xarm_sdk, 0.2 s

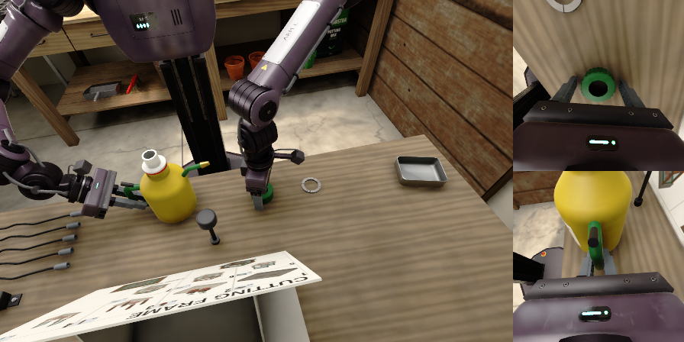R 458 -128 824, 3 79 -61, 100 -3 0, 16. L 478 178 795, 0 0 -100, 92 -39 0, 80. Base. Camera 891 125 1375, -64 7 -76, 18 98 -6
right.set_servo_cartesian([458.0, -128.3, 823.7, -179.9, -52.3, 88.1])
right.set_gripper_position(121)
left.set_servo_cartesian([478.4, 178.2, 794.8, -179.7, 0.1, 67.3])
left.set_gripper_position(617)
base.move(0.0, 0.0, 0.0)

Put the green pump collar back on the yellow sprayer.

right.set_servo_cartesian([458.1, -128.4, 823.8, -180.2, -52.3, 88.2])
right.set_gripper_position(0)
left.set_servo_cartesian([478.3, 177.8, 794.5, -179.8, 0.2, 67.3])
left.set_gripper_position(307)
base.move(-0.2, 0.0, 0.0)
